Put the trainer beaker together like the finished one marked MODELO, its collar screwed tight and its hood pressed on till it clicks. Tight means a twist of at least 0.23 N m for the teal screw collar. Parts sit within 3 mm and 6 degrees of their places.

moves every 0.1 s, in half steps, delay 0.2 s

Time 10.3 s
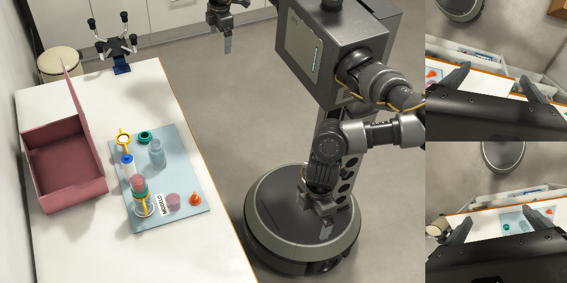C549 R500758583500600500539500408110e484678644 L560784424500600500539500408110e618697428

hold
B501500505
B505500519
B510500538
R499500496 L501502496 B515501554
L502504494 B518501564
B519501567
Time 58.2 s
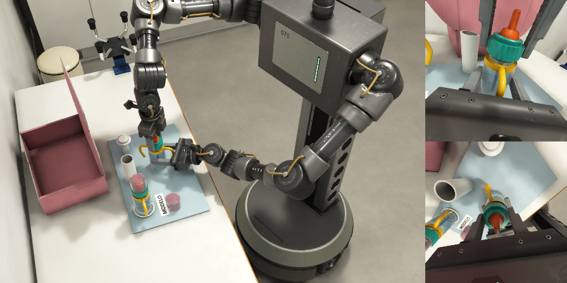C549 R444814519500600500538500592051e444722576 L442828520403518519519500598056e554796467

R500500500500618500500e501498498
R500500500500618500500e501500496
R500500500500616500500
R500500500500618500500e500500500
R500500500500618500500e500500500
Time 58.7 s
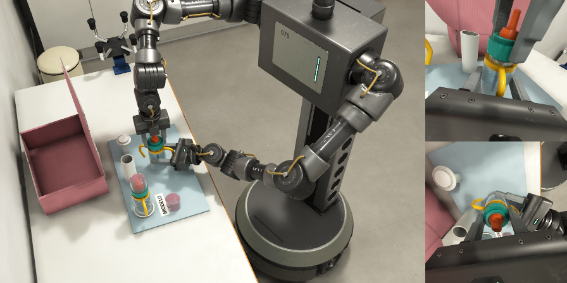C549 R444814519500600500596500529051e444723576 L442828520403518519519500598056e554796467

R498500499500618500500
R500500500499610502500e497510501
R498500499499574502500
R498500499500534500500
hold
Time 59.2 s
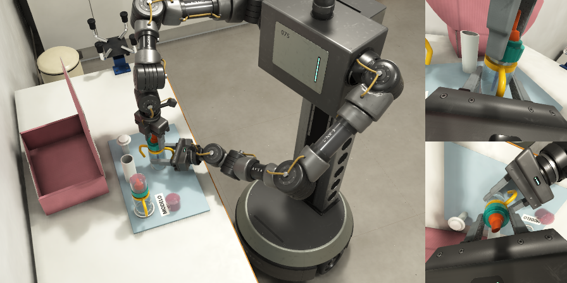C549 R444814519500600500578500437051e443724576 L442828520403517519519499598056e554796467

hold
hold
R500500500500500500513
hold
hold
hold
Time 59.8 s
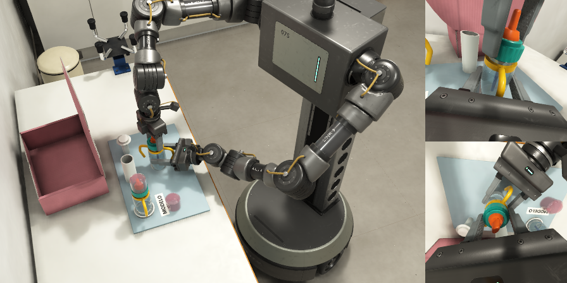C549 R444814519500600500560500420057e443725576 L442828520403518519519499598056e554796467

R500500500500474500500
R500500500500432500500e506482496
R500498500500396500500
R500498500500384500500
R502500501500380500500e508474494
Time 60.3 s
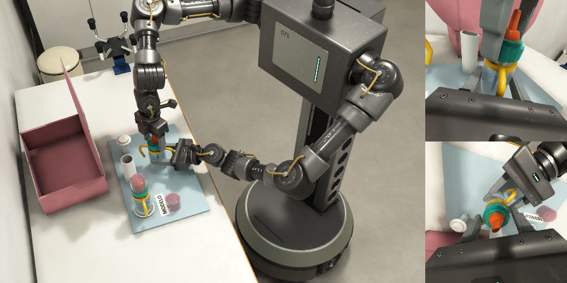C549 R444814519500600500580500440064e443724576 L442828520403517519519500598056e554796467

R502500501500380500500
R502500501500378500500
R500498500500380500500
R500500500500378500500
R500498500500380500500e504492495
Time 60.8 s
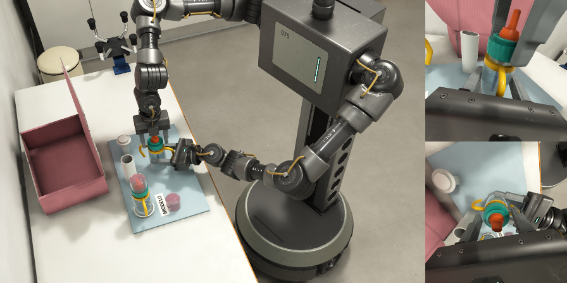C549 R444814519500600500594500534064e445718575 L442828520403517519519500598056e554797467

R500500500500380500500
R500500500500380500500e501500498
R500500500500380500500
R500500500500380500500e497506501
R500500500500380500500
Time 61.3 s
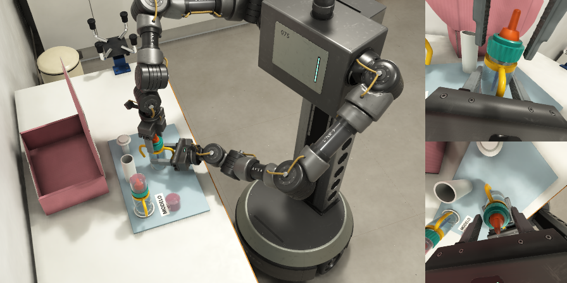C549 R444814519500600500522500598064e446715574 L442828520403517519519500598056e554796467

R500500500500380500500e497506503
R500500500500378500500
R500500500500380500500e499500502
R500500500500380500500
R502500501501380498500e497506501
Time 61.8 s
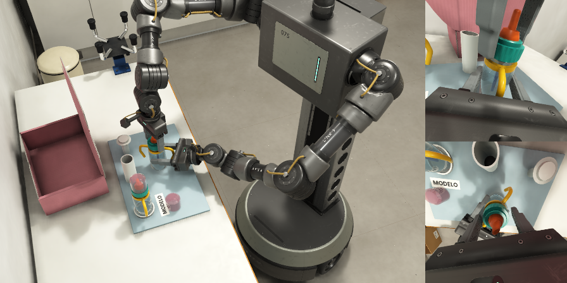C549 R444814519500600500437500578064e446715574 L442828520403517519519500598056e554796467

R500498500500378500500
R500500500500380500500e499500502
R500500500500404500500e497506501
R502500501500446500500
R500498500500482500484
